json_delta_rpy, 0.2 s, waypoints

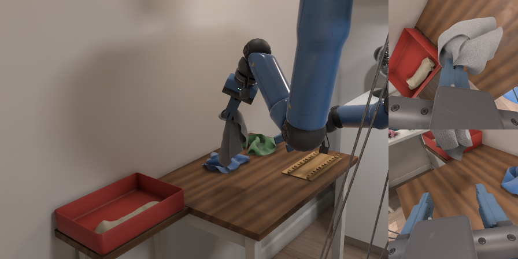R 422 -158 143, 42 86 -27, 90 -44 0, 69. L 495 35 282, 45 6 -89, -77 -48 -42, 3. Base. Camera -374 1052 702, 67 -67 -33, -72 -70 -5

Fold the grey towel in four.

{"right": {"position": {"x": 4.3, "y": 2.8, "z": 0.7}, "rotation": {"roll": 0.0, "pitch": 0.0, "yaw": -0.5}, "grip": 0.70}, "left": {"position": {"x": 1.1, "y": -0.9, "z": -0.2}, "rotation": {"roll": -2.8, "pitch": 0.9, "yaw": 7.0}, "grip": 0.02}, "base": {"forward": 0.0, "left": 0.1, "turn_left": 0.0}}
